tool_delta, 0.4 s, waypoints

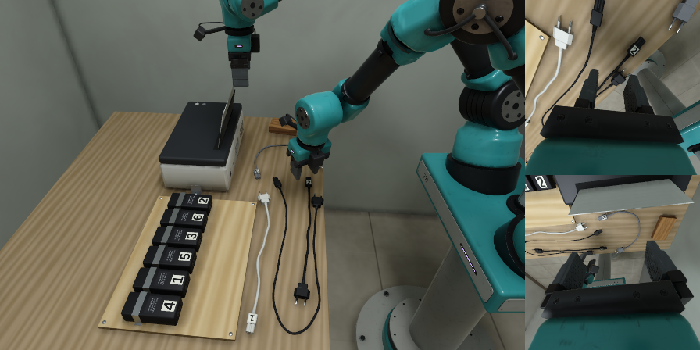R -59 386 858, 0 100 0, 1 0 100, 94. L 101 590 713, -7 98 16, 91 0 41, 42. Camera 695, -1 65 76, 100 2 0

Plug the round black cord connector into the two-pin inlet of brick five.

R500500500 L515529549489509554500
